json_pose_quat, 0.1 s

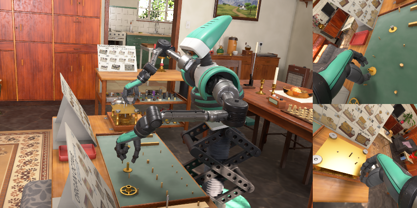R 491 -111 116, -1 1 -100, 100 -7 -1, 16, tips 15 30 124, 24 61 126, 6 61 125, -10 43 56, -22 42 51. L 528 504 63, 0 0 -100, -81 58 0, 30, tips 15 -24 124, 24 -69 125, 6 -69 125, -10 -40 66, -22 -39 60. Base. Camera 602 1579 595, -15 -95 -27, -99 13 8
{"right": {"position": [0.491, -0.111, 0.116], "rotation": [0.008, -0.731, -0.682, 0.001], "gripper": 0.016, "thumb": [0.015, 0.030, 0.124], "index": [0.024, 0.061, 0.126], "middle": [0.006, 0.061, 0.125], "ring": [-0.010, 0.043, 0.056], "little": [-0.022, 0.042, 0.051]}, "left": {"position": [0.528, 0.504, 0.063], "rotation": [0.001, 0.458, -0.889, 0.000], "gripper": 0.030, "thumb": [0.015, -0.024, 0.124], "index": [0.024, -0.069, 0.125], "middle": [0.006, -0.069, 0.125], "ring": [-0.010, -0.040, 0.066], "little": [-0.022, -0.039, 0.060]}, "base": [0.000, 0.000, 0.000]}

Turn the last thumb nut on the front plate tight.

{"right": {"position": [0.490, -0.111, 0.116], "rotation": [0.002, -0.871, -0.492, 0.004], "gripper": 0.002, "thumb": [0.018, 0.045, 0.119], "index": [0.022, 0.050, 0.122], "middle": [0.006, 0.055, 0.122]}, "left": {"thumb": [0.015, -0.025, 0.124], "index": [0.023, -0.069, 0.126], "middle": [0.006, -0.068, 0.125]}}
